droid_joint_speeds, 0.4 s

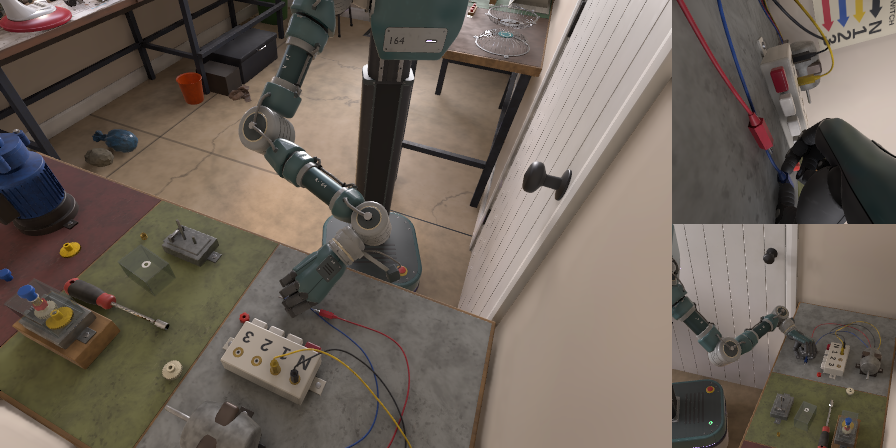R joints 38 27 -61 83 -18 -98 58, 586 -238 1, -2 -66 -76, 89 -35 29, 2, tips 13 34 105, 19 57 108, 7 44 73, -10 40 65, -21 39 59. Torso joints 688. Base. Camera 970 -160 655, -67 1 -74, 0 100 2

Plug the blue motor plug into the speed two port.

[0.00, 0.00, 0.00, 0.00, 0.00, 0.00, 0.00, 1.00, 0.003, 0.021, -0.013, 0.005, -0.018, -0.017, 0.000, 0.000, -0.006, 0.000, 0.000, -0.006, 0.003, 0.003, -0.007, 0.000, 0.000, 0.000, 0.000]
